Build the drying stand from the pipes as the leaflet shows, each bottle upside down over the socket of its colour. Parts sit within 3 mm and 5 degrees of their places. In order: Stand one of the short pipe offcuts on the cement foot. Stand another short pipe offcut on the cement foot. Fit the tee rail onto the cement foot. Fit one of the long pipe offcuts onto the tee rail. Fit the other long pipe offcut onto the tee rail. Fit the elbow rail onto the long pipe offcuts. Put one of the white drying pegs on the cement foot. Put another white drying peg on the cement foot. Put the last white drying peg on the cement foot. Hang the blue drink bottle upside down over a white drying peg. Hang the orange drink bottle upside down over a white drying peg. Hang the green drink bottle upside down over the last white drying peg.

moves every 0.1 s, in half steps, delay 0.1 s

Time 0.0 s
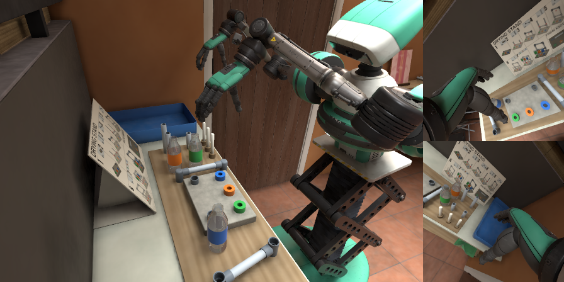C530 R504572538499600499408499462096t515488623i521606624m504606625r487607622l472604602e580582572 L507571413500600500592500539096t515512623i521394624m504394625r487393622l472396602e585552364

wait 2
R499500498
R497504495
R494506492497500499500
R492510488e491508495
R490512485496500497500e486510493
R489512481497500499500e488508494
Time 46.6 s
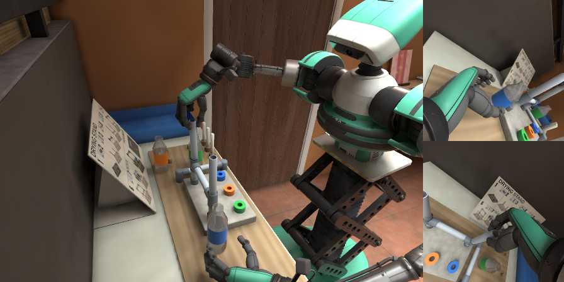C530 R487589431500600499406500465015t515531624i524559625m506561626r490541561l479541555e531568519 L511637356465509593594500535068t515495624i521412625m503412625r487412622l473409609e619590334

R503520501t500505499i500499500m500496499r499501499l500500499
R500522500t500504499m500497499
R499516498500498500500t500507499m499496499r500500501l501499501
Ri499498499
Rt500506499
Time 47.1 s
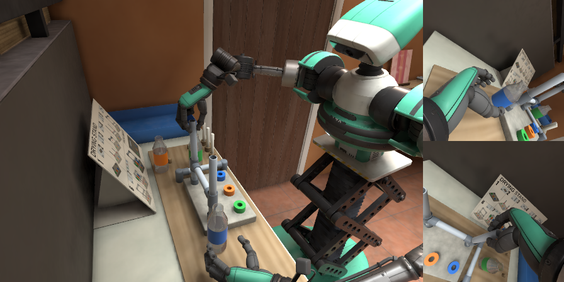C530 R487593431500600499406500465015t515530624i524558625m507561626r490542558l478541553e531569520 L511637356465509593594500535068t515495624i521412625m503412625r487412622l473409609e619590334

Rt500504499i500499500m500496499
Rt500503499i500501500m500497499r500500501l500500501
R500504500t500502499r500500502
R500498500i500501500l500500502
R500492500t500504499i500499500r500500502
R499486498t501509498i500497499m500495498r500500501
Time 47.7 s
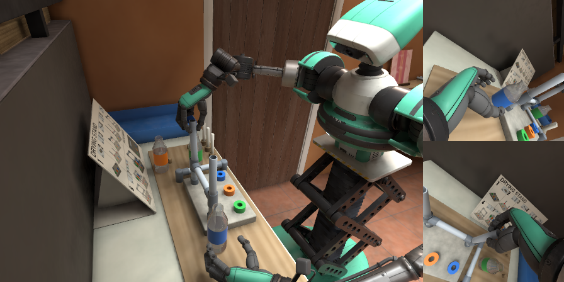C530 R487593431500600499407500464015t515529624i523558625m506561626r490541561l478540555e532570520 L511637356465509593594500535068t515495624i521412625m503412625r487412622l473409609e619590334

R499484498t501513497i499495499m500493497r500500498l500500498
R500488500
Rt500510497i499497499r500500497l501501498
Rt500507498i500498499m500494497r500501497l501501498
Rt499505499i500499500m500495498l500501498
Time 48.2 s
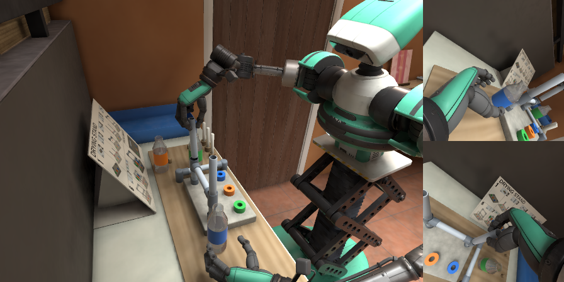C530 R487590430500600499407500464013t515531624i523557625m506561626r490541559l478540554e531569519 L511637356465509593594500535068t515495624i521412625m503412625r487412622l473409609e619590334

Rt499504499i501500500m500496498r499501500l500500499
R502502499502500504500t499503499m500497499r499500502l500499501
R505506496506500508500t499503499i500501500r500499503l500499503
R505508496508500507500t500502499r500499503
R503508496t500504500i499500500l501499502
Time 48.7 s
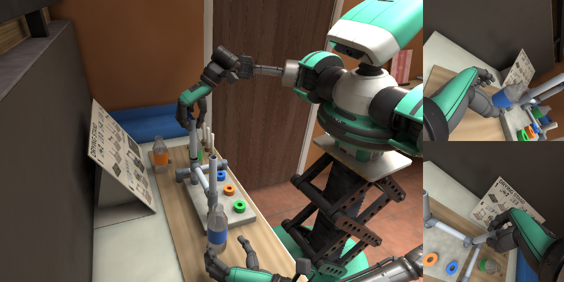C530 R487591430497600501407498464015t515530624i524557625m506561626r490542559l478540553e531569519 L511637356465509593594500535068t515495624i521412625m503412625r487412622l473409609e619590334

R500508500t500506499i499498500m500496499l501500501
R500512500t500510498i499497499m500494498r500500498l501500499
R501514502t500508498i500498499m500495498l500501498
R503518501t500505499i500499500
R503516501t500504499i501500500m500496498
